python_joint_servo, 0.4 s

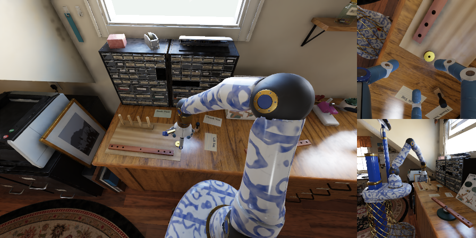R joints -6 29 37 117 -22 40 46, 383 255 141, 0 6 -100, 98 18 1, 70, tips 0 -43 145, 37 22 146, -37 22 145. Torso joints 516. Base. Camera 14 171 785, 61 16 -78, 26 -97 0
arm.servo_j([-0.097, 0.502, 0.654, 2.034, -0.392, 0.701, 0.802])
arm.gripper.move(0.070)
arm.move_thumb(0.000, -0.043, 0.145)
arm.move_index(0.037, 0.022, 0.146)
arm.move_middle(-0.037, 0.022, 0.145)
torso.move(0.516)
base.move(0.000, 0.000, 0.000)

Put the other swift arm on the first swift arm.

arm.servo_j([-0.416, 0.651, 0.562, 1.863, -0.461, 0.729, 1.055])
arm.move_index(0.037, 0.021, 0.145)
arm.move_middle(-0.038, 0.021, 0.145)
